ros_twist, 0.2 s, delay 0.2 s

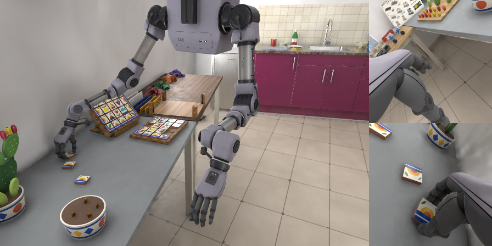R 527 -455 15, 0 -1 -100, 98 21 0, 45, tips 15 15 125, 23 75 126, 5 75 126, -11 40 66, -27 38 60. L 518 346 84, 0 0 -100, -100 0 0, 96, tips 15 12 123, 26 -105 124, 5 -106 125, -16 -106 122, -40 -102 103. Base. Camera 1064 680 676, -73 -55 -41, -59 81 -2

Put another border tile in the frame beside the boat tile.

right_twist: {linear: {x: 0.000, y: 0.001, z: 0.039}, angular: {x: 0.03, y: -0.01, z: 0.00}}
right_gripper: {position: 0.028}
right_thumb: {thumb_x: 0.000, thumb_y: 0.009, thumb_z: -0.003}
right_index: {index_x: -0.002, index_y: -0.012, index_z: -0.002}
right_middle: {middle_x: 0.000, middle_y: -0.011, middle_z: -0.001}
right_ring: {ring_x: 0.000, ring_y: 0.000, ring_z: -0.008}
right_little: {little_x: 0.000, little_y: 0.000, little_z: 0.000}
left_twist: {linear: {x: 0.000, y: 0.000, z: 0.000}, angular: {x: 0.00, y: 0.00, z: 0.00}}
left_gripper: {position: 0.096}
left_thumb: {thumb_x: 0.000, thumb_y: 0.000, thumb_z: 0.000}
left_index: {index_x: 0.000, index_y: 0.000, index_z: 0.000}
left_middle: {middle_x: 0.000, middle_y: 0.000, middle_z: 0.000}
left_ring: {ring_x: 0.000, ring_y: 0.000, ring_z: 0.000}
left_little: {little_x: 0.000, little_y: 0.000, little_z: 0.000}
cmd_vel: {linear: {x: 0.000, y: 0.000}, angular: {z: 0.00}}
